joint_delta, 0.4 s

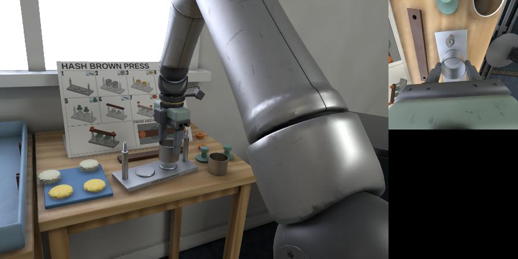R joints 1 43 -12 86 10 52 62, 621 -94 80, 0 0 -100, -98 -20 0, 58. Torso joints 473. Base. Camera -62 213 421, 82 -46 -36, -46 -88 8

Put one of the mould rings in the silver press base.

R503522504503505475496490
